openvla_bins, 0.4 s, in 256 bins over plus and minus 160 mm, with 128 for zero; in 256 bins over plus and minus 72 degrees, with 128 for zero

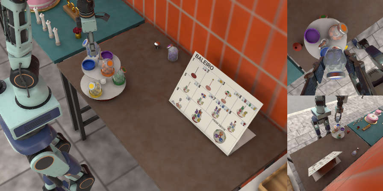R -238 -223 1705, 1 67 74, 25 72 -65, 54. Base. Camera 1463, 0 -66 -75

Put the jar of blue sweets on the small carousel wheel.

106 128 163 128 125 126 82 128 128 128
